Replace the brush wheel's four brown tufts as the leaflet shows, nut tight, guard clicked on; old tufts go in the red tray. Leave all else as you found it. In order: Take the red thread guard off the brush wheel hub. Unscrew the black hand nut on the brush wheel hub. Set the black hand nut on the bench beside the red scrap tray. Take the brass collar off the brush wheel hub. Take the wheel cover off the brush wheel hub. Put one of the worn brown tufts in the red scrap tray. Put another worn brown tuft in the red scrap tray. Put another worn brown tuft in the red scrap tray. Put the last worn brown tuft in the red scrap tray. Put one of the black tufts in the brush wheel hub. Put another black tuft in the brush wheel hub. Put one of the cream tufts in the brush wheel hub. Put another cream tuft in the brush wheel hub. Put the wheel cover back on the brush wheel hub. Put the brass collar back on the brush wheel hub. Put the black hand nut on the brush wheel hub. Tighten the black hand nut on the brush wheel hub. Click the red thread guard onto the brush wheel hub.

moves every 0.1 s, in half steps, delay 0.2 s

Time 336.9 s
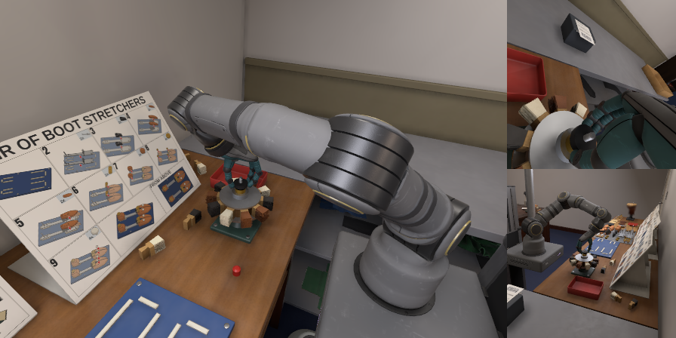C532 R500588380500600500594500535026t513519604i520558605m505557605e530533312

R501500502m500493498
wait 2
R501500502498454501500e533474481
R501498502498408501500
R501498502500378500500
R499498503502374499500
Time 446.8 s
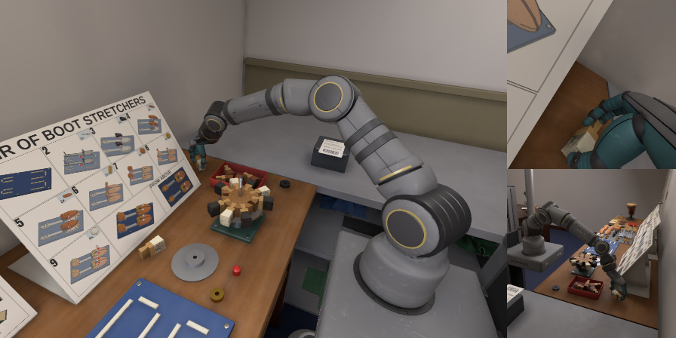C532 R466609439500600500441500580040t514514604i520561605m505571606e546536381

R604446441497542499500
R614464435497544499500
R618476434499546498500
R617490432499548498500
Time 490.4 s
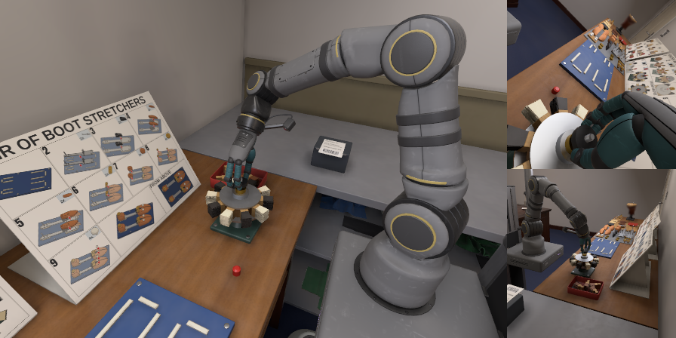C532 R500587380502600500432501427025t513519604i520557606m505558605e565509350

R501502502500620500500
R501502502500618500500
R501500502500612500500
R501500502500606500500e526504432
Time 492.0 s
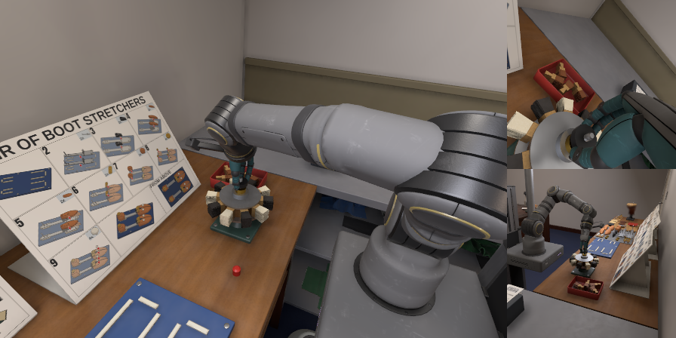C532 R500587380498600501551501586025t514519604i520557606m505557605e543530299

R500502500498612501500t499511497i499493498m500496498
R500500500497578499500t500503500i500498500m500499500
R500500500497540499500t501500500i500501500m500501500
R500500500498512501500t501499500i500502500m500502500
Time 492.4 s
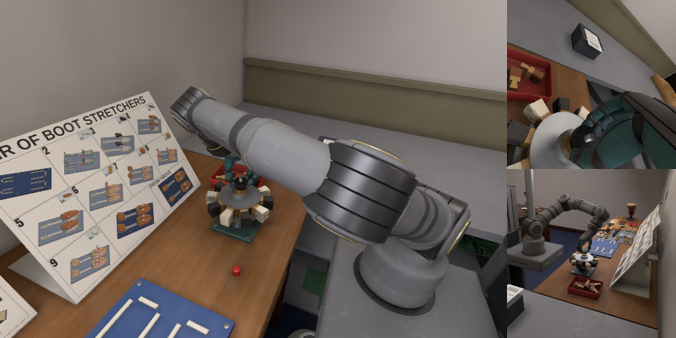C532 R500588380499600502594500533026t513518604i520557606m505558605e528539309

Rt501499500i500503500m500502500
R500498500t500498500i500503500m500503500
Rt500494500i500508500m500506500
Rm500506500
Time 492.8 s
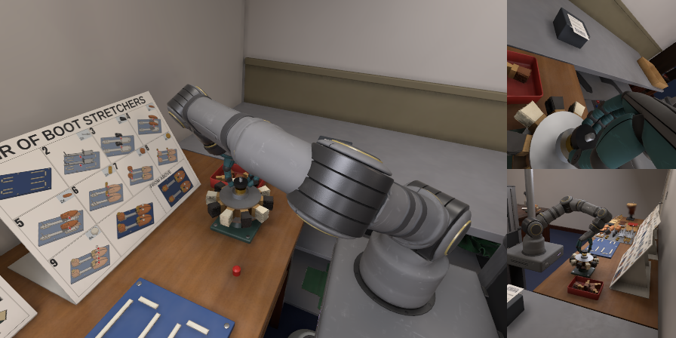C532 R500588380499600501596501528031t514516605i520560606m505560605e527540310

Rt499497500m500505500
hold
R501498502500488500500
R501498502500448500500
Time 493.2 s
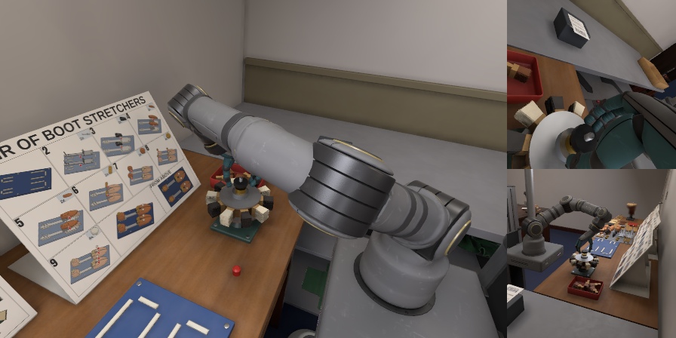C532 R500588380499600501596501528042t513512605i520567606m505566605e527539310

R501498502500410500500
R500500500500386500500
R501500502500380500500
R501500502500378500500
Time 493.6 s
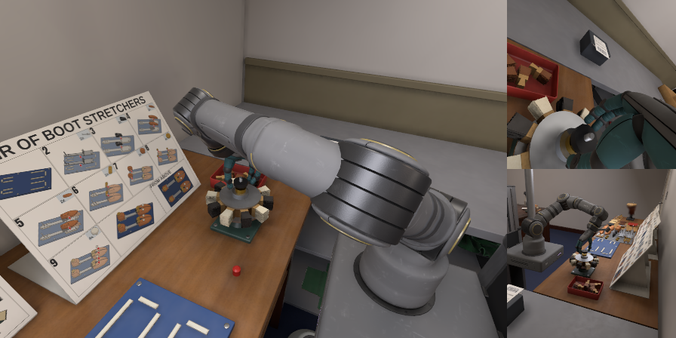C532 R500588380498600500573501568042t513512605i520567606m505567605e536534302

R501498502500378500500
R499498503503380501500
R499498503503380501500
R498500501501380502500
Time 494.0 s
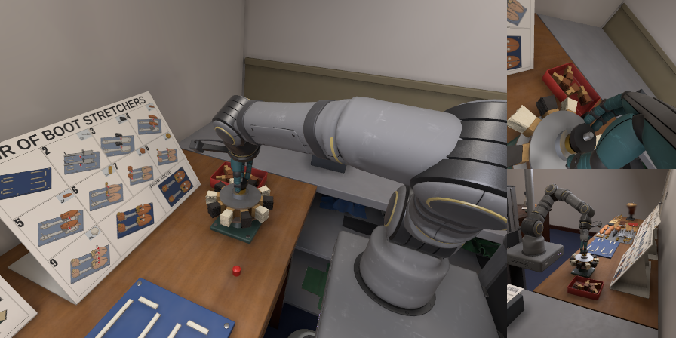C532 R500587380498600499504501600042t513512605i520567606m505567605e556521300

R498500501500382500500
R499502503500390500500
R499504503502398499500
R499504503502402499500
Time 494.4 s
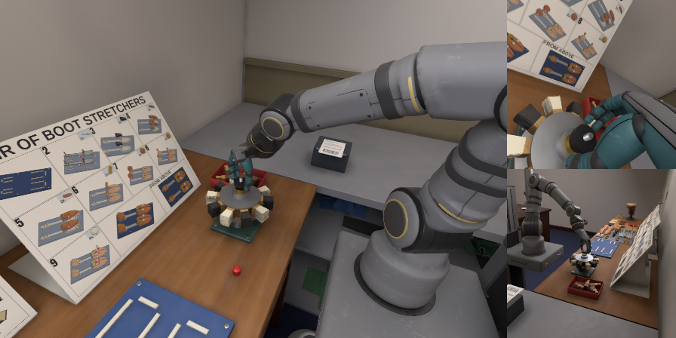C532 R500587380499600498434501576042t513512605i520567606m505567605e576509318

R499502503502402499500
R500498504500400500500
R500498504500392500500
R497498503501384502500
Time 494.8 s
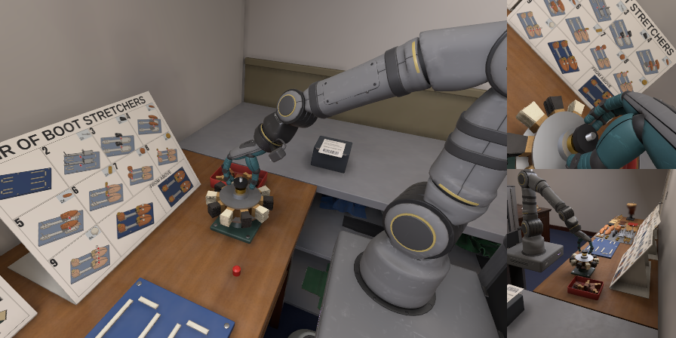C532 R500588380501600498403502523042t513512605i520567606m505567605e580506333

R497498503501378502500
R499498503501378502500
R501500502500378500500
R501500502500378500500e435528570
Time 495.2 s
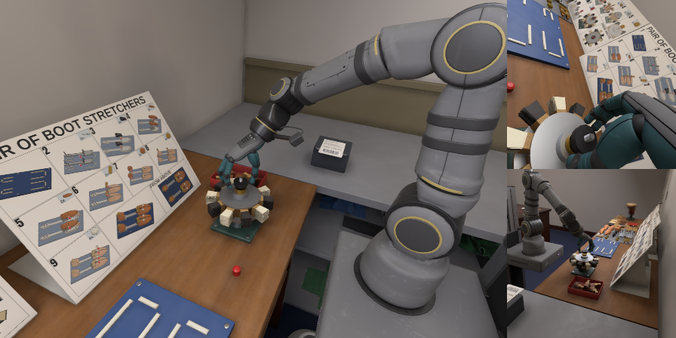C532 R500587380502600499414501450042t513512605i520567606m505567605e569507345

R500500500500378500500
R501498502498380501500
R500500500500380500500
R500500500499392498500t500505500i500496499m500497500
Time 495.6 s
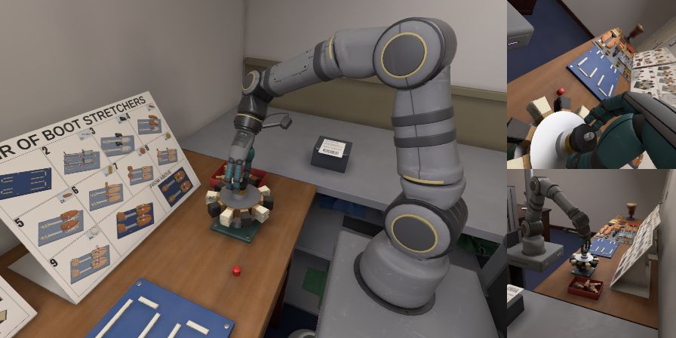C532 R500587380501600501474501403042t513512605i520567606m505567605e557513357

R500500500499428498500t500506500i500495499m500495500
R500500500500464500500t500506500i500495500
Rt500505500i500496500m500496500
Rt500504500i500496500m500496500
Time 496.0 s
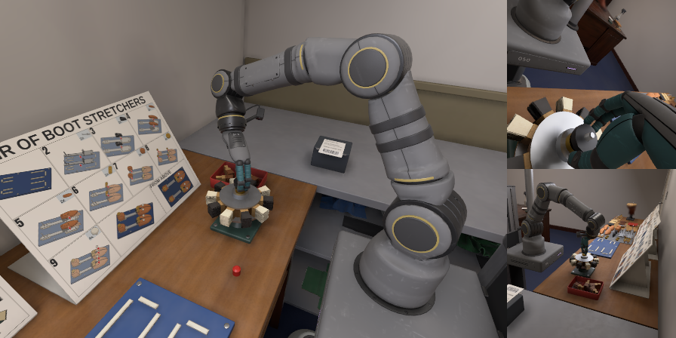C532 R500587380501600501525501403033t513517605i520563605m505563605e550517361

Rt500504500i500495500m500496500
Rt500499500m500496500
Rt500504499i500499500m500499500
R498500501500514500500t500511497i499497499m500497499
R499500503500552500500t501518495i499494498m500494497
R500500500500590500500i499493498
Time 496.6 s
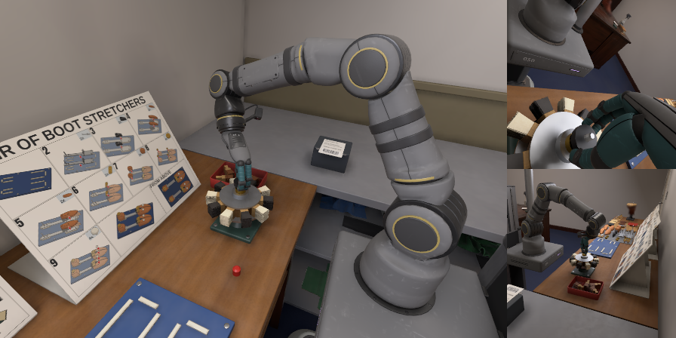C532 R500587380501600501526501403028t513519605i520559606m505559605e550517360

R500498500500614500500i499492498m500492497
R498498501500620500500m500492498
R498498501498622501500
R498498501498622501500
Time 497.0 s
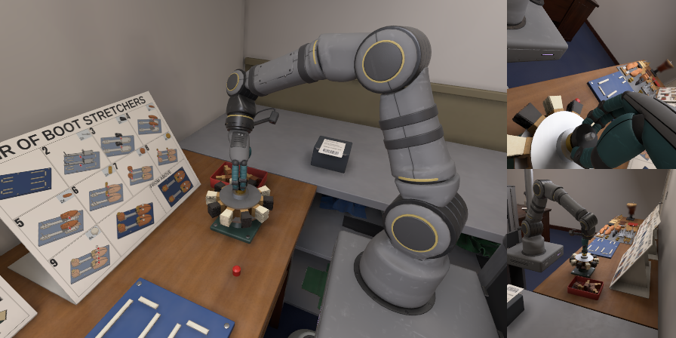C532 R500588380502600501470501404026t513521604i520559605m505559605e559512355

R498498501500620500500
R498498501500620500500
R499498503500620500500
R499498503500618500500
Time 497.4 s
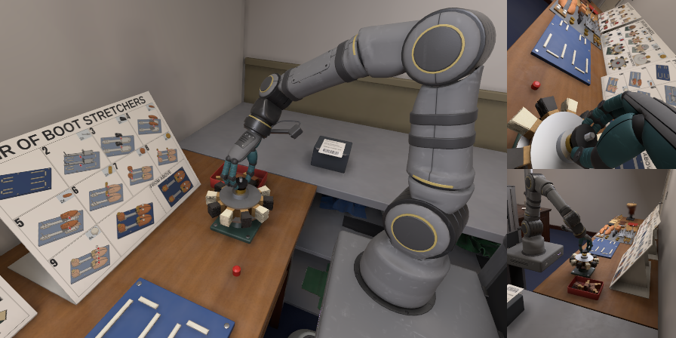C532 R500588380502600499412501453025t513520604i520558605m505559605e571507343

R499498503500610500500
R499498503501604502500e525504437
R499498503501598502500
R499498503500598500500
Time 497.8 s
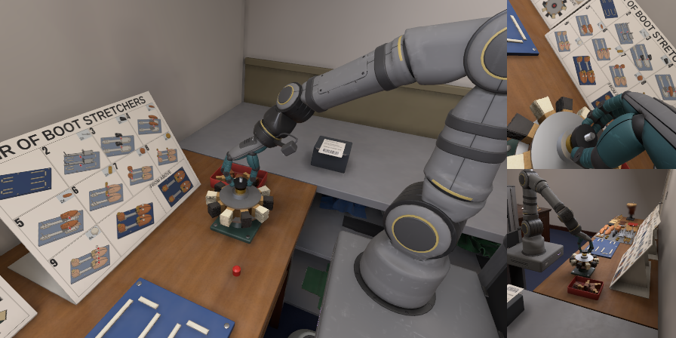C532 R500588380501600498403502524025t513520604i520558605m505559605e580506331

R499496503500600500500e455520410
R499498503500608500500
R499498503500616500500
R499498503500622500500
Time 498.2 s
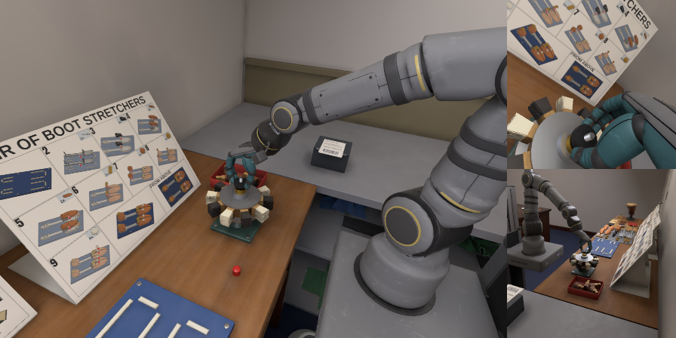C532 R500587380500600498436501577026t513520604i520558605m505559605e573510315

R501500502500624500500
R501500502500622500500
R501500502501622502500
R501500502499622503500
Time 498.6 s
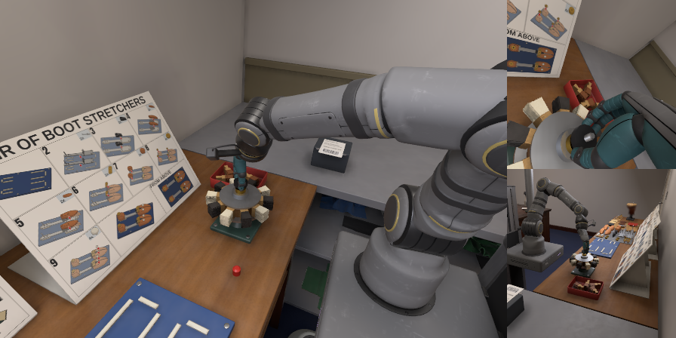C532 R500588380499600499507501600026t513520604i520558605m505559605e554521302

R501500502498622501500
R501498502498622501500
R501498502498610501500t502511497i499496499m500495498
R500498500498574501500t501503500i500499500m500499500
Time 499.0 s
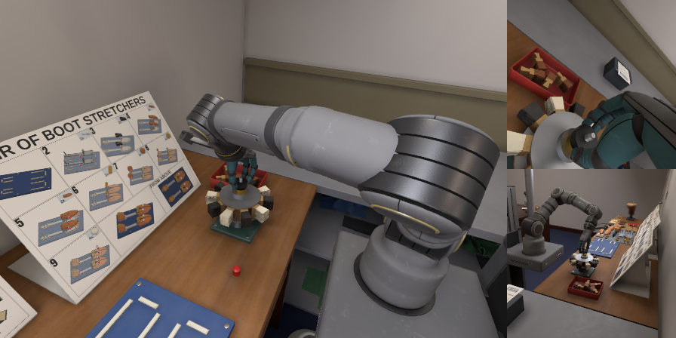C532 R500588380499600501575500566025t513520604i520558605m505558605e534533305

R500498500498536501500t500499500i500501500m500501500
R500498500499512503500i500502500m500502500
Rt501499500i500503500m500502500
Rt501498500i500503500m500503500
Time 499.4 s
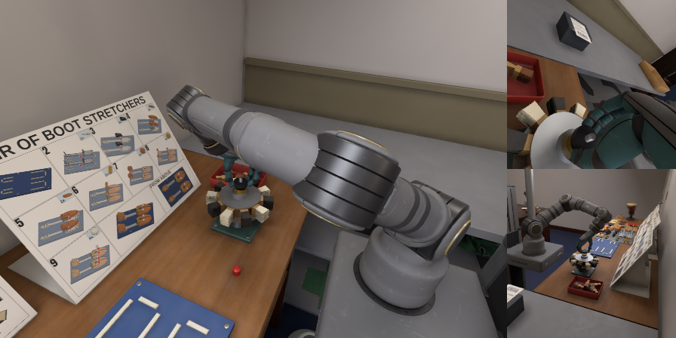C532 R500588380500600502596500529028t512518604i520559605m505560605e528537311

Rt501494500i500506500m500506500
hold
Rt500496500
hold
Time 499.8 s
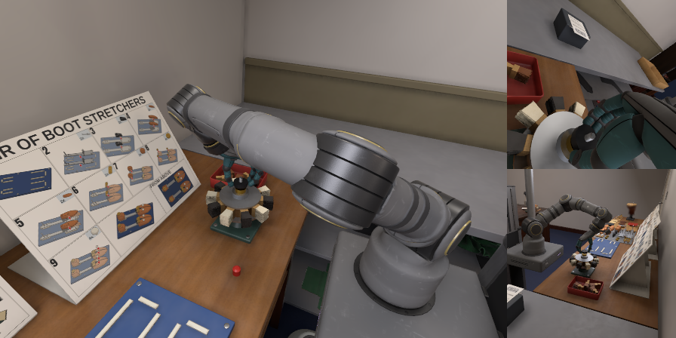C532 R500588380499600501596501528037t513515604i520564605m505564605e528537311

R501500502500480500500
R501500502500440500500
R500498500500404500500
R500498500500384500500
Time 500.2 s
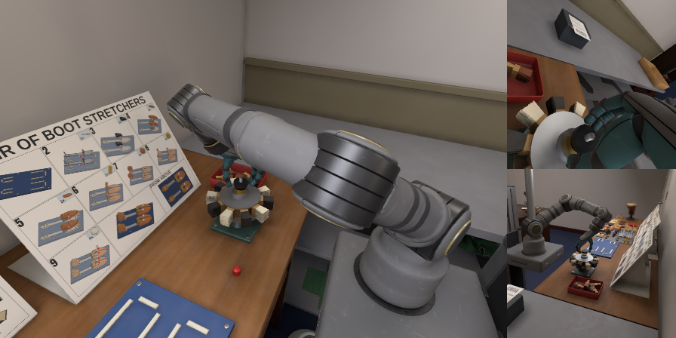C532 R500588380499600501594501535041t513512604i520566605m505566605e530536308

R501498502500378500500
R501500502500378500500
R501500502500380500500
R499498503500380500500
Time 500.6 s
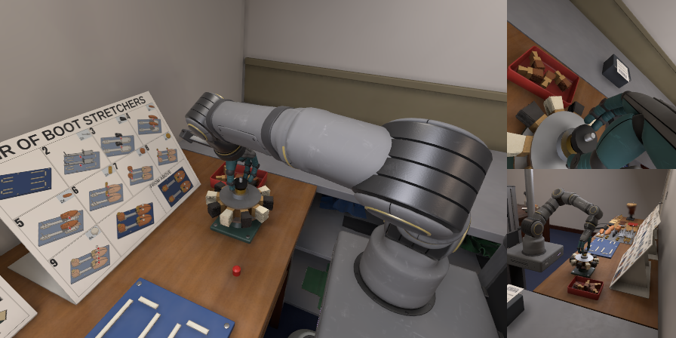C532 R500588380498600499546501589041t513512604i520566605m505566605e548525301

R499498503500380500500
R498500501501378502500
R498502501501384502500
R498504501502394499500
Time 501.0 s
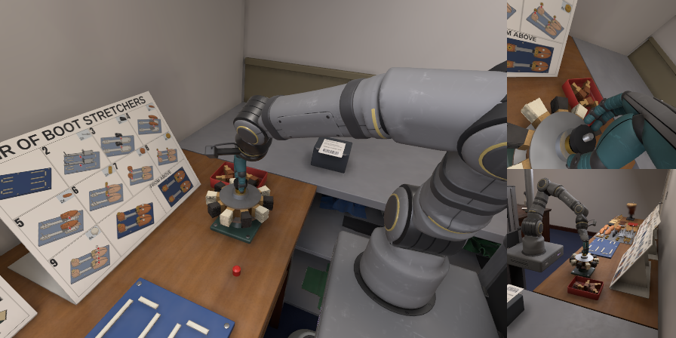C532 R500587380499600498471502596041t513512604i520566605m505566605e569512311

R499502503502402499500
R499502503502404499500
R500500504500404500500
R500500504500400500500
